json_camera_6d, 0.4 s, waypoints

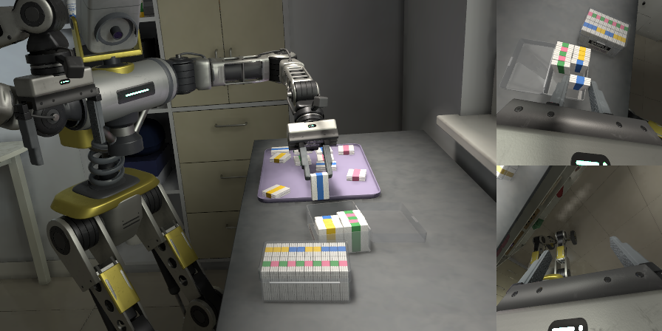R -293 -32 805, 8 94 33, -57 31 -76, 110. L 155 17 1091, 9 90 -42, -99 10 0, 37. Base. Camera 518, -8 -94 -33
{"right": {"position": [-0.293, -0.032, 0.805], "rotation": [0.818, 0.123, -0.562, -0.569, 0.315, -0.760], "gripper": 0.110}, "left": {"position": [0.155, 0.017, 1.091], "rotation": [-0.047, -0.420, -0.906, -0.995, 0.101, 0.005], "gripper": 0.037}, "base": [0.000, 0.000, 0.000]}

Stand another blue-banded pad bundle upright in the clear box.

{"right": {"position": [-0.293, -0.031, 0.805], "rotation": [0.818, 0.123, -0.562, -0.569, 0.315, -0.760], "gripper": 0.110}, "left": {"position": [0.155, 0.017, 1.087], "rotation": [-0.027, -0.433, -0.901, -0.995, 0.095, -0.016], "gripper": 0.037}, "base": [0.000, 0.000, 0.000]}
